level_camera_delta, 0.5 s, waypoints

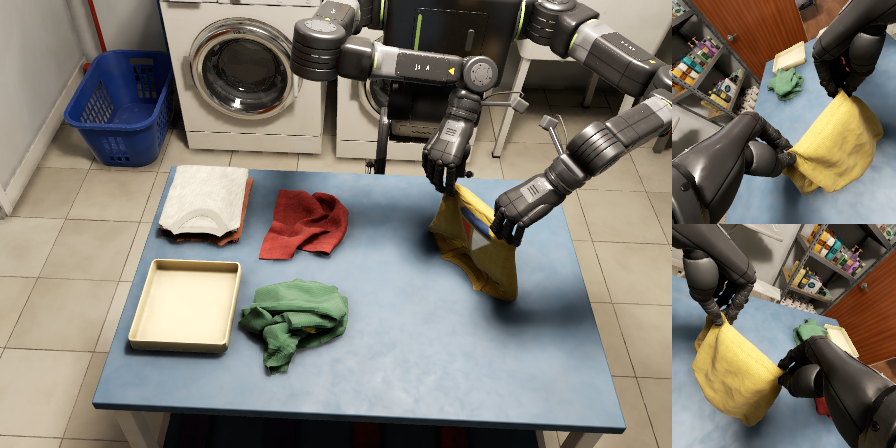R 244 855 913, 9 99 -6, -57 0 -82, 0, tips 12 48 123, 23 58 127, 2 53 128, -12 47 122, -27 49 109. L 332 855 799, -4 99 10, 94 0 35, 0, tips 20 -39 125, 22 -55 127, 5 -52 124, -13 -47 121, -28 -49 109. Base. Camera 1034, 1 73 69, 100 -2 0

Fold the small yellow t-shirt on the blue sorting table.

R495548496500500500500t510540473i496471486m503481489l500500500 L494548496500500500500t502454470i496533482m501511494r500500500l500500500 B500500500
